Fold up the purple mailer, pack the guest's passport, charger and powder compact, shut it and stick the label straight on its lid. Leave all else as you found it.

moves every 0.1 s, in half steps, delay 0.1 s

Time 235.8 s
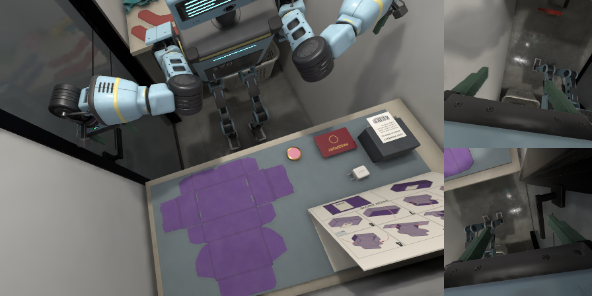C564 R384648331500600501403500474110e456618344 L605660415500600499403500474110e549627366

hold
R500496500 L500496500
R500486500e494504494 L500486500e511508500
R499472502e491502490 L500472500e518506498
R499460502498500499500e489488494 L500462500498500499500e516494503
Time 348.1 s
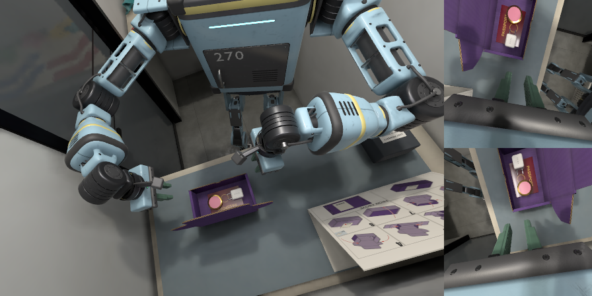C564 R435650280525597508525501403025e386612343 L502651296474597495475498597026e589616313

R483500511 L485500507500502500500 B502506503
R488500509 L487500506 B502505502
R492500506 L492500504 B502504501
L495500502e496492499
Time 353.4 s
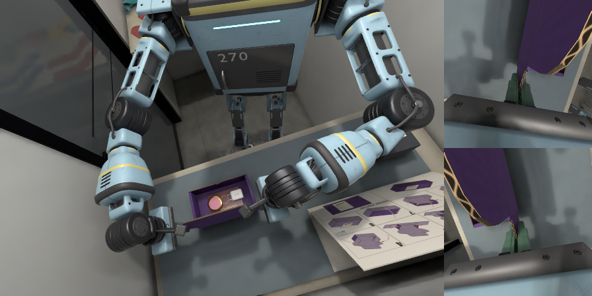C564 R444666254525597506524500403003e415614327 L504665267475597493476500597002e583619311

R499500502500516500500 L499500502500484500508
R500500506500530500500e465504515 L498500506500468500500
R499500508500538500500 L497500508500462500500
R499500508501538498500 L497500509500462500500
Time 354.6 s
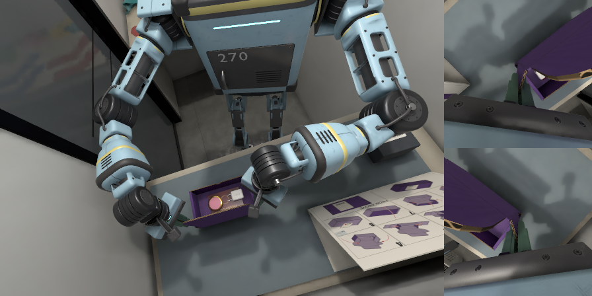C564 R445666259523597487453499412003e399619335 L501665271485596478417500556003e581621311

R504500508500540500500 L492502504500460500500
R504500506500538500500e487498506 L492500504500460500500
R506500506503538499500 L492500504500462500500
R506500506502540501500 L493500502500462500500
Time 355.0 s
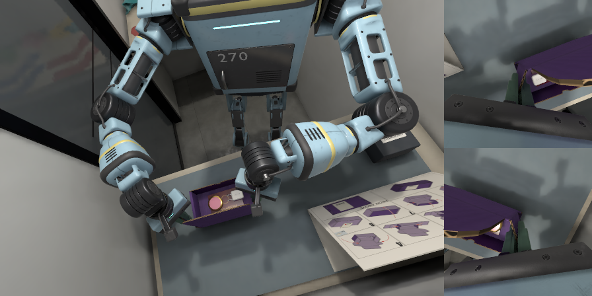C564 R446666260518596481430500429003e397619337 L499665272492596475404500529003e577621311

R506500506500540500500 L491500501500460500500
R507500505501538498500 L492500499500460500500
R507500505503538499500 L492500499500462500500
R509500503503538499500 L492500499502462501500e473496499
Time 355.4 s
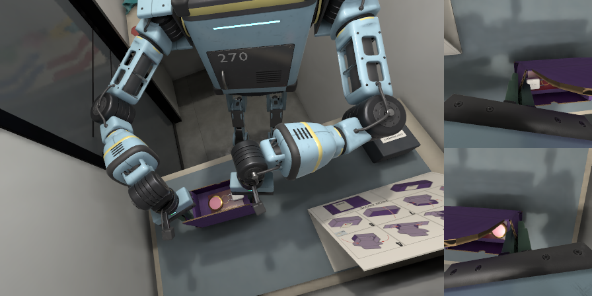C564 R447666261512596477412500452003e396620337 L498665272500596473400500500003e571622311

R509500503500540500500 L492500499500462500500
R509500503500540500500 L492500499500462500500
R509500503501538498500 L492500499500462500500
R508500501501534498523 L492500497500464500523
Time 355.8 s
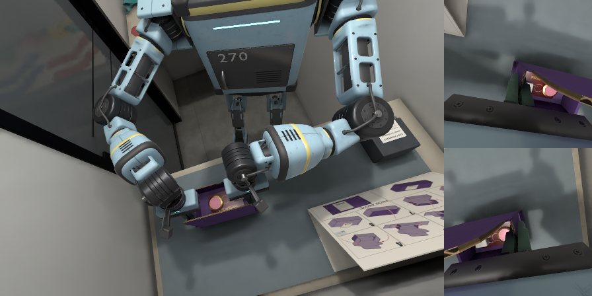C564 R449666262505596474402499480003e398620336 L496665272507596475404500472003e565622311

R502500501501522498500 L498500499500478500500
R498500499501508498540 L502500501500492500540
R494498500502502501529 L508498503500500500529
R490494499502500501537 L510492501500502500537
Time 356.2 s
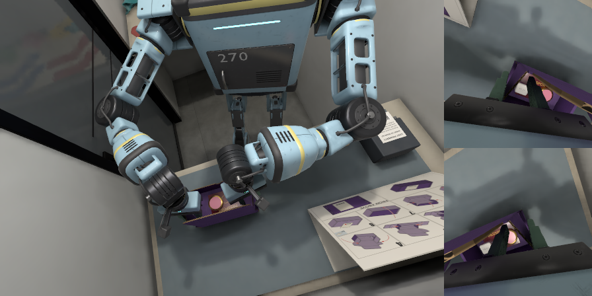C564 R449666262502596474400500493044e399621335 L496665272511596476409500459044e562623311

R489484496 L512484502
R487472495 L511474504
R482448498501498498500e489468500 L517450506502500501500e520462490
R475430498505498498500 L523430506503502503500e533434486
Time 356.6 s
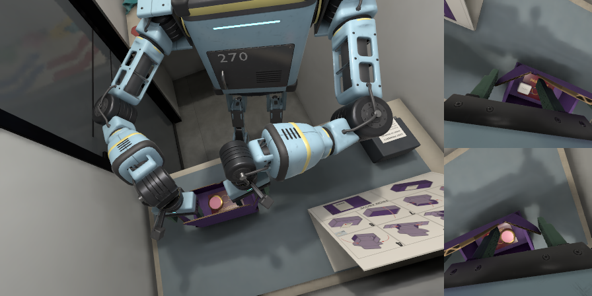C564 R446661261502597474400500493074e399619335 L498660273510597476409500460074e564622310

R469438491511496498500 L532438505510504508500e546446491
R469466487521492495500 L538466505516508514500
R465484479526490492503 L543484498521510518503
R467490473526488492500 L541490491523510519500
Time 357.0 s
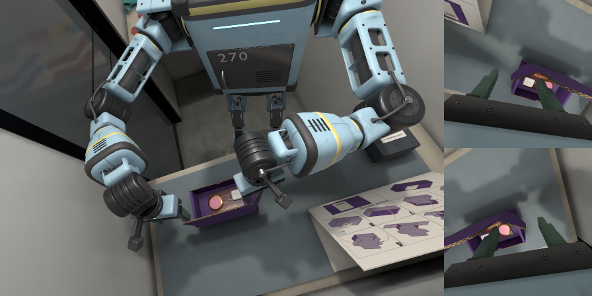C564 R439650258507599488401505488077e401610332 L507649274500599486407495464077e577613309

R477496469521490495500 L535496480518508515500
R492498463514494496500 L525500471511506510500
R505500462508496496500 L513500464506506508500
R528506468503494497500 L488504457502506507500
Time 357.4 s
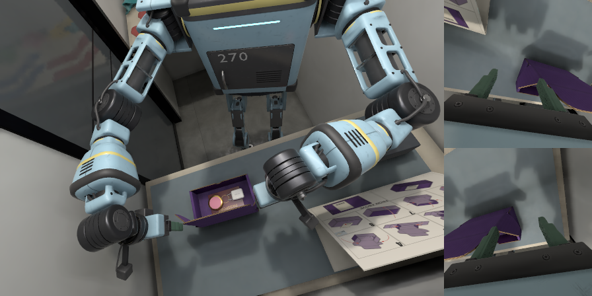C564 R436649252511599501402511483077e411606327 L512648269491599496406490468077e581614310

R552512478502492494497 L460510456499508508497
R574516501503490491500 L431516467497512509496
R577518521502488488500 L419518482496512511500
R548512519 L444512495497508508500
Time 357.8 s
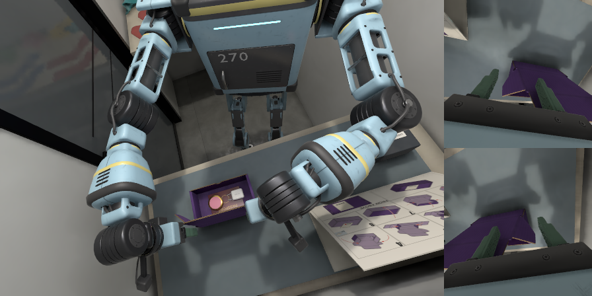C564 R449652250516599504404517477074e425604322 L502651261484599496405483475073e573614309

hold
hold
hold
hold
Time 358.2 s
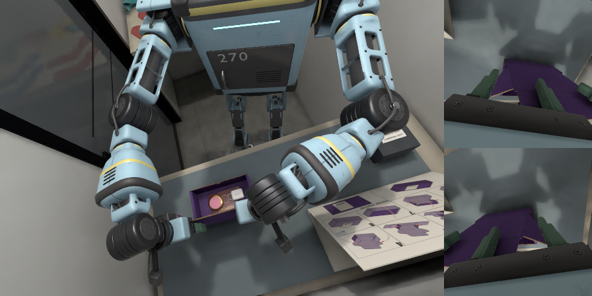C564 R453653251518598504405518475074e424607323 L498652261482598496404481477073e568615309

L498500499
hold
hold
hold
hold
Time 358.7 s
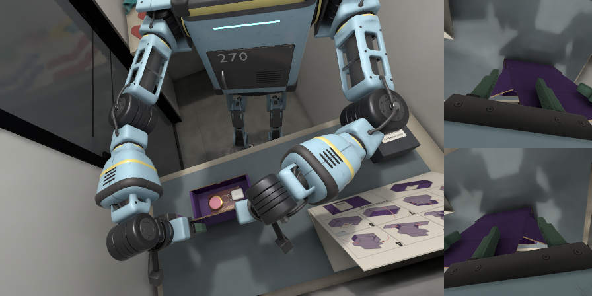C564 R453653251518598504405519475074e424607323 L498652261482598496404481477073e568615309

hold
L497498501
R498500499
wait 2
R499500502500502500500 L500500500500498500500
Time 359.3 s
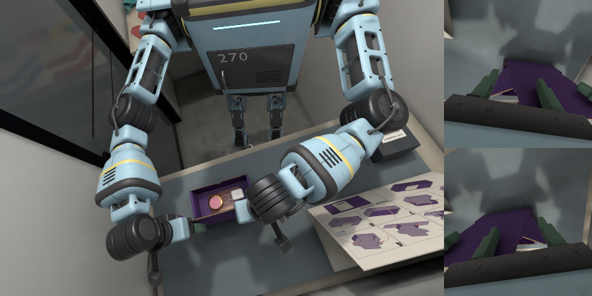C564 R452653251518598504405519475074e424607323 L497652261482598496404481477073e568615309

R498502506500516500500 L501502504500484500500
R497506509502530501500 L499506510500470500500
R496506511502536501500e466510511 L498506512501464498500e508502501
R496504511500536500500 L498506512501462498500
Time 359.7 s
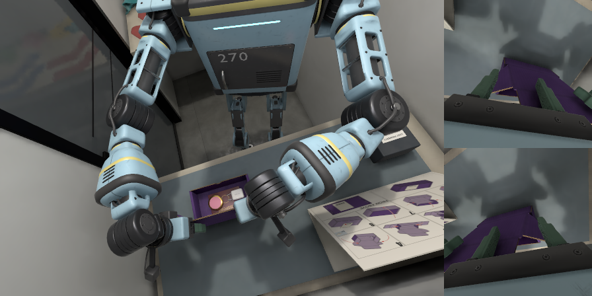C564 R452654253518598502402518490074e420609324 L497652262482598493409481463073e569616309

R496504511500536500500 L498506512500462500500
R497508509501536498497 L498508512500464500497
R499504508501530498500 L497504508500470500500
R500500506501524498497 L496500505500476500497
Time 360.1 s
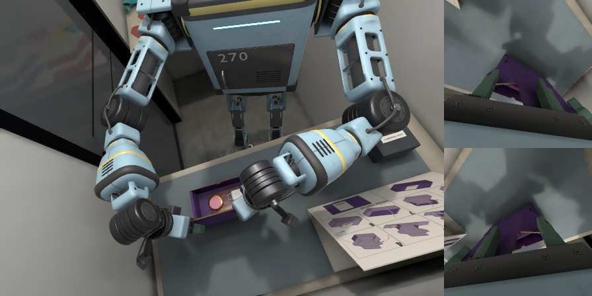C564 R451655255518598496403519518071e412613327 L497654265486598488424481438070e569617309

R502500507501522498500 L494500506499480502500
R504502508499522497493 L492500506499480502493
R507500509499526496500 L492500506497474503500
R507500511498530493490 L489498507494468504491
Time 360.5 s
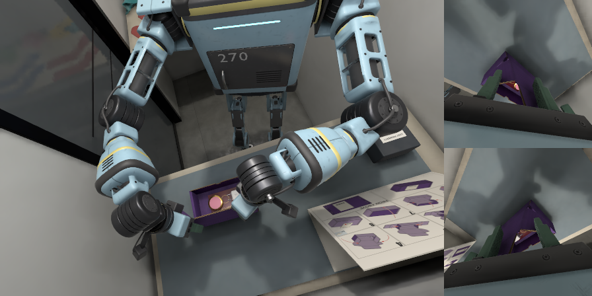C564 R452655256519598493408520532061e409614329 L496654266486598485434480428061e569618309

R509500510496532492500 L487500506492468506500
R510500508495528490500 L486500504492472506500
R509500505496518492500 L491500501494484504500
hold
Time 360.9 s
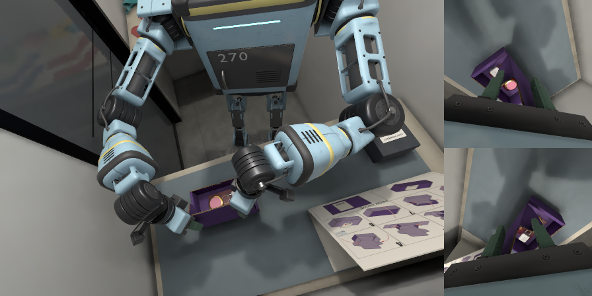C564 R453655258523596486418527551052e404617332 L493654267487596477451474417052e569620310

hold
L498500499
R501500503499496497500 L497500503497502503497
R498506518490484481497e462518529 L495506520483510513500e540516506
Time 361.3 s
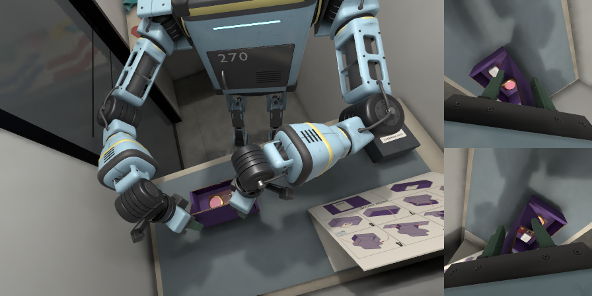C564 R453655258523596485419527552052e404618332 L493654267487596476452473417051e569620310

R496512535480472465500 L494512536467520522500e571534515
R492516540482474466500 L492516542469522521500e566540517
R492520533490480475500 L492518535479520516500e545534516
R495522526493482483500 L491520526487516512500
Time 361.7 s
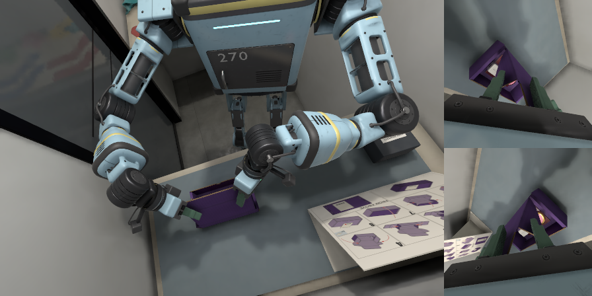C564 R452658266547586481420550532049e391626343 L491657275469586460446450433049e582627313

R496524524495484490500 L491524524493514508497
R496528524499488496500 L493530525497512503496
R495530521 L492532523500508500500
R496532518501498503500 L494534517503504497500
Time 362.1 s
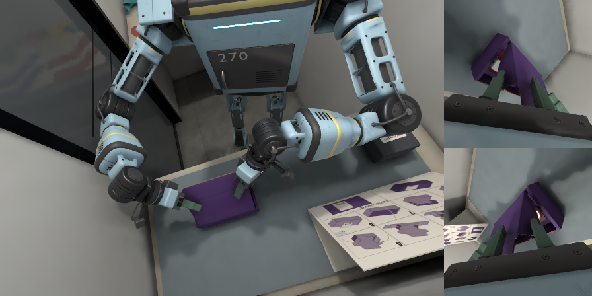C564 R451663271552584484420555525049e388630348 L490662280462583460443444440049e585632316

R496532511501498509516 L497534514507502492515
R494530504505480521500 L504536508515520482500
R491532501508458532500 L507536505523542472500
R494528500506446538500 L508530503525554466500
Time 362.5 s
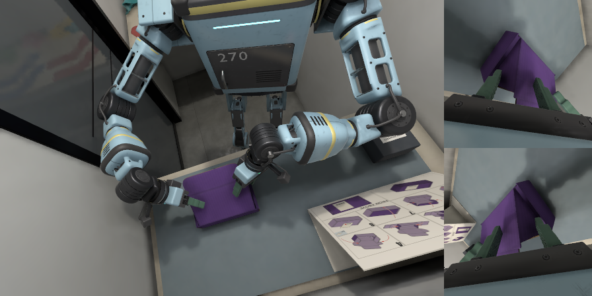C564 R450669273544589491412545517065e389631347 L490668282466589470432454443065e583633316

R496526501501444539500 L505528504521558465500
R496522501498450535500 L501524503515550469500
R490516499496462528500 L502516501511538474500
R465484485497478516503 L503472497505522485500e473464486
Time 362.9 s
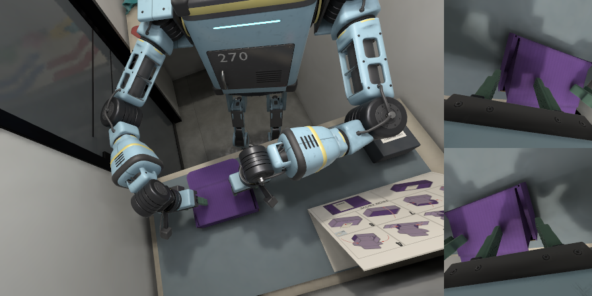C564 R448675273517598504404518478065e400626337 L491674282483598495406483472065e572626312

R438452472498490506500 L503424492500508494503
R432444470496490499500 L499404491498504499500
R449456477493480495494e487466502 L496414494498510499490
R471476487489464494500 L488438498496526499500
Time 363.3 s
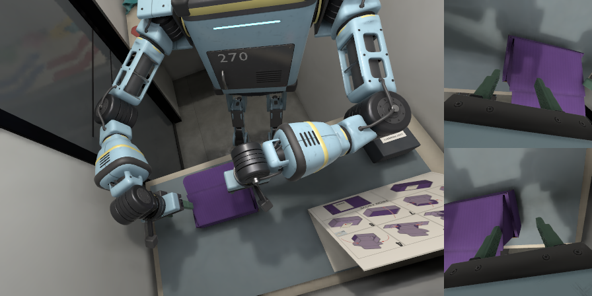C564 R436665267516599503407516466062e398619336 L491656281485599496404485478059e570616309

R489488496486448491497 L478456503494542498489
R499500502487440489500 L473472505492552497500
R503500503485438488496 L469476508492556499492
R503500503484438490500 L469480508492558499500
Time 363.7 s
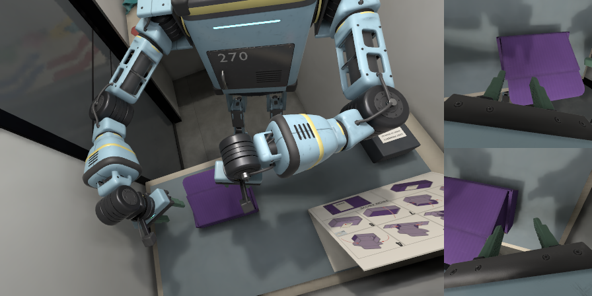C564 R435663267523597502431517430055e395619338 L485648282486599496402486515040e565611309

R502502505485438488497 L469482508490558499491
R502500505483438488500 L469480508490558499500
R502502505483438488496 L469480508492558499491e473476499
R502502505485438488500 L469480508492560499500
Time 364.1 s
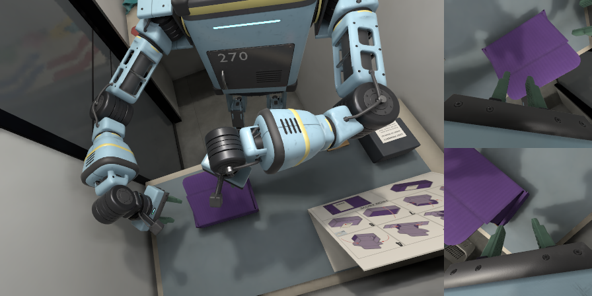C564 R435664268529596503466513407048e394620339 L479645284485599496415489552024e560608309

R502502505484438490497e501498498 L470480506490558499491
R506504506484440490500 L468478508490558499500
R510514508486448491500 L469480508490558499494
R524540511492462493500 L469482510492560499500
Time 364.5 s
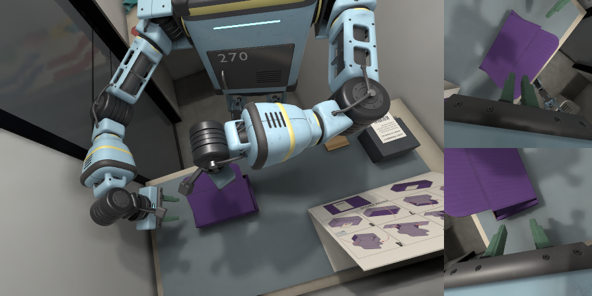C564 R436664269535593507511504401045e394620339 L473640285485599496445495584006e554604309

R533554510495478496500 L472482507492556499500
R523540506 L482488504494534498500
R510514501498498499500
hold
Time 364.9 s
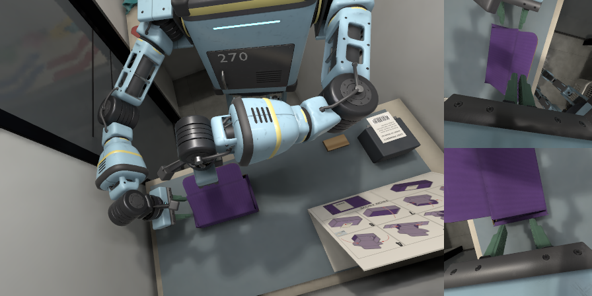C564 R441673271536593509526500403045e397625339 L468637287485599496475500597005e548601310

hold
hold
hold
R500518506 L495522513
R502534511 L493542525
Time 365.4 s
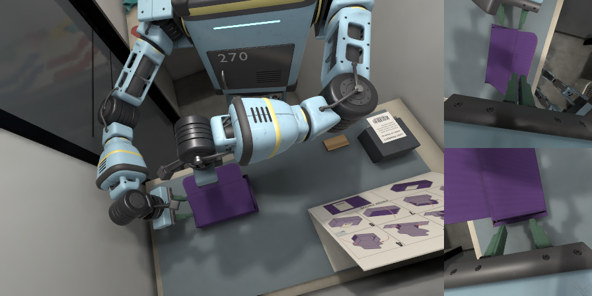C564 R442673271536593509526499403045e397625339 L468637287485599496474500597005e548601310

R504536508 L495550520
R501526503 L497546509
R502524501 L495552520e506524500
R504524501 L491562537
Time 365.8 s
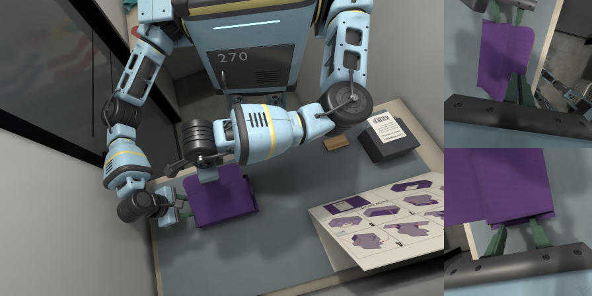C564 R442680272536593509526500403045e396629340 L466648291485599496474500597005e548607310

L490570539
R502520501 L492574533
R502520501 L493576525
L495576520
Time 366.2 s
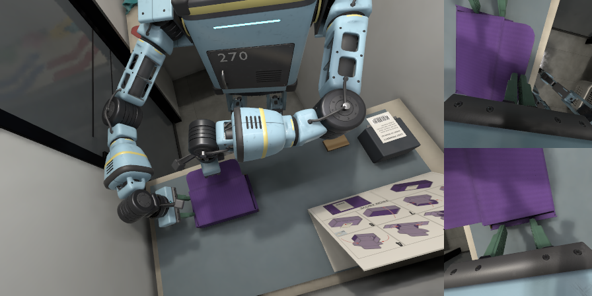C564 R442680272537592510526500403045e397629340 L464663299485599496474500597005e549615311

L495576515
L495576513
L496568511e499530510
L497558508e499522508
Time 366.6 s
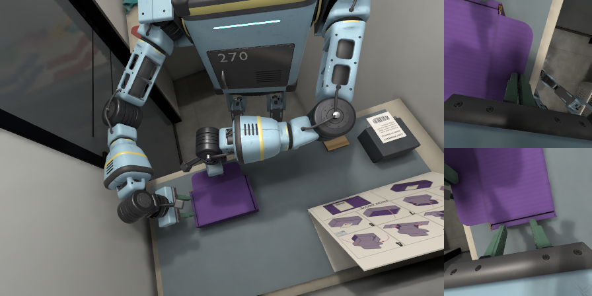C564 R442680272537592510526500403045e397629340 L463681303485599495474501597005e548625314

L498554506502500501500
L499552504
L499530496
L501504490
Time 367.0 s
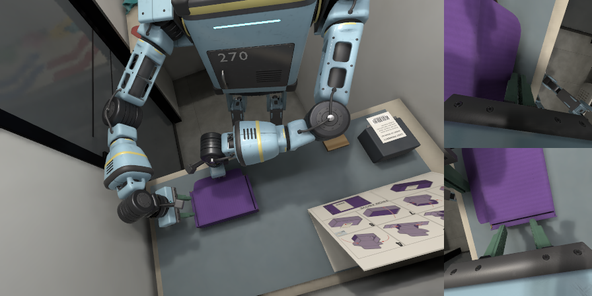C564 R442680272537592510526500403045e397629340 L463691304485599496474500597004e547630316

L501476485
L502458484
L502448482
L504448478
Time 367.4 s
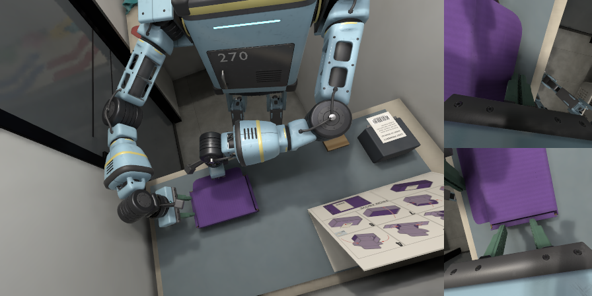C564 R442680272537592509526500403045e397629340 L464684303485599497475499597004e548627314

L507456469
L508466460
L510480453
L512490447
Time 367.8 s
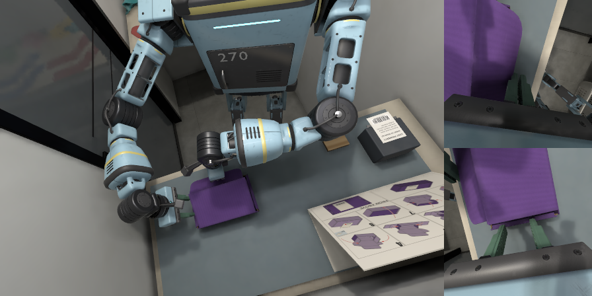C564 R442680272537592509526500403045e397629340 L465677298485599497475499597004e549623313

L512496447
L510496455
L503494486
L495488521e501490496
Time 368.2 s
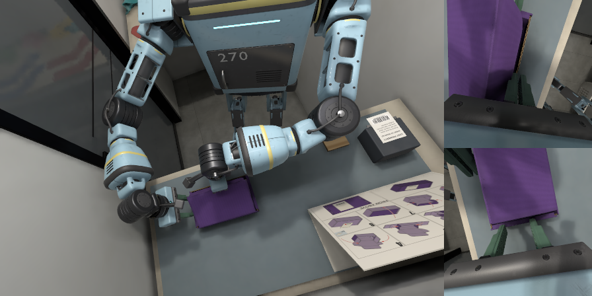C564 R442680272537592510526500403045e397629340 L467676290485599496474500597004e549622313

L489482543e499488497
L487476548
L486472552
L486468552
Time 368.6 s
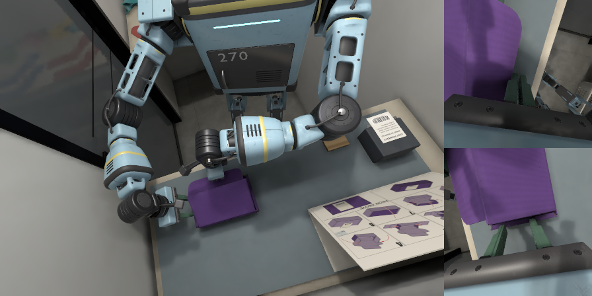C564 R442680272537592510526500403045e397629340 L464671301485599496474500597005e549620312

L488452538
L494436517
L500424494
L504426476498500499504
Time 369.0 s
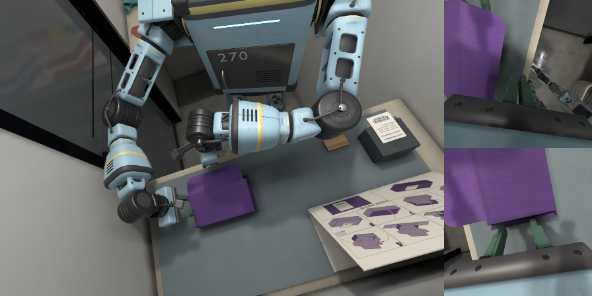C564 R442680272537592510526500403045e397629340 L463660307485599496474500597005e547616312

L510450455485498495504
L514476443473496493518e501460496
L512492447473496493500e503470497
L511498457475496493523
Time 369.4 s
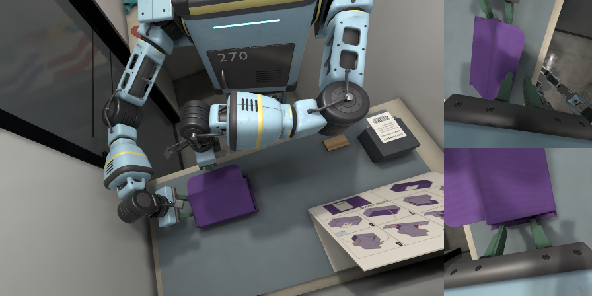C564 R442680272537592510526500403045e397629340 L465650297489598482472514595023e547607311

L509502463477496494500
L509498463479498495538
L510502461488498498500
L511506464
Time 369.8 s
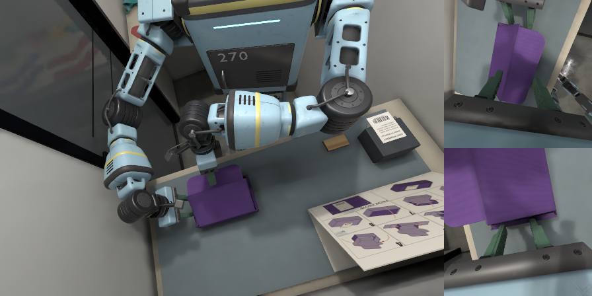C564 R442680272537592510526500403045e397629340 L467650288493594466471530591073e548604310

L507506475500500500500
hold
hold
hold
L501502498
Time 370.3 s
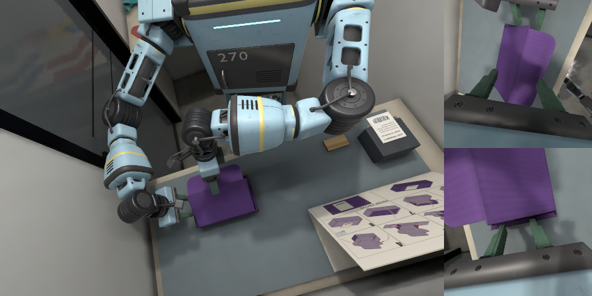C564 R442680272537592510526500403045e397629340 L468651286493594466471531591076e549604310

hold
L500508494
L503522486
L503530484
L503530486
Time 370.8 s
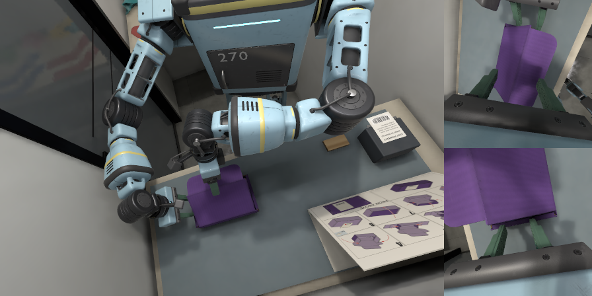C564 R442680272537592510526500403045e397629340 L469653284493594466471531591076e549605310

L501528492
L499528497
L501528498
L500528494
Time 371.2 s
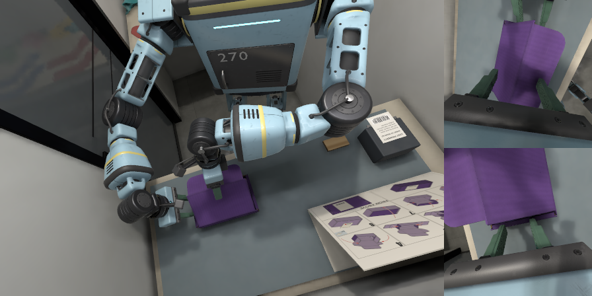C564 R442680272537592510526500403045e397629340 L469659283493594466471531591076e549610310

L502526488500500500496
L504522482
L505518479500500500491
L504518478
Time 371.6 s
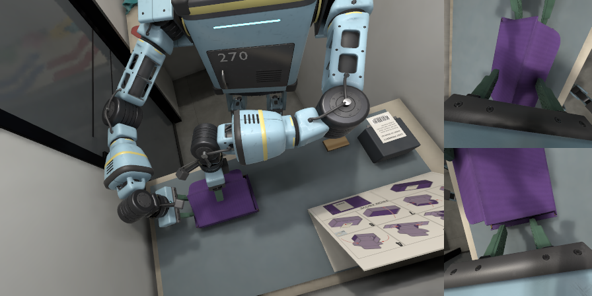C564 R442680272537592509526500403045e397629340 L469664282493594467471530591072e549612311

L504516482498500499488
L501514490e498498499
L500514494498498499493
L498516499
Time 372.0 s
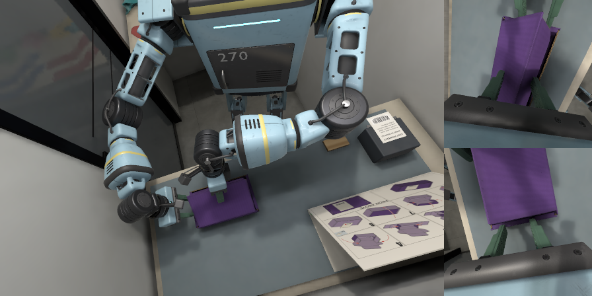C564 R442680272537592509526500403045e397629340 L470667279493594466471530591046e549613311

L499518504500500500500
L499522504
L499524502500500500505
L498524499
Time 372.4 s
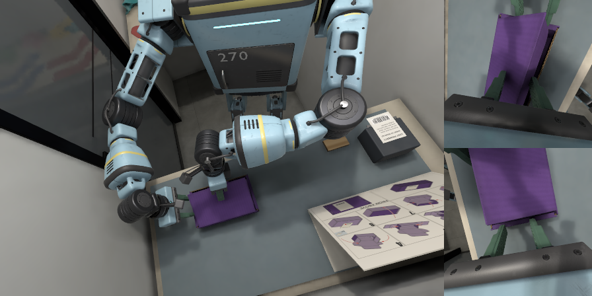C564 R442680272537592509526500403045e397629340 L470669280493594466471531591046e549614311

L499522496500500500505
L499516496500500500500
L497514501500500500521
L492512512
